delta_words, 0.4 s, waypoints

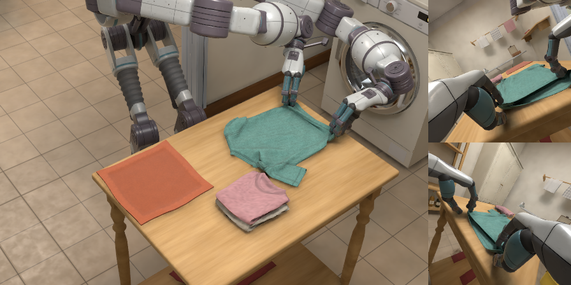R 302 1246 1638, -3 94 -35, -30 -34 -89, 22, tips 21 37 153, 30 79 155, 6 80 154. L 437 1240 1477, -44 86 -25, 66 50 57, 22, tips 21 -36 153, 30 -79 155, 6 -79 155. Base. Camera 2073, 2 66 75, 100 -3 0

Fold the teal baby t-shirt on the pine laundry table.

R right 12 up 12 away 19 tipaway 1 ccw 1 open 1t500499500i500501500m500500500 L right 22 up 11 away 14 tipaway 1 ccw 2 tipright 1 close 1t500500500i500500500m500499500 B500500500
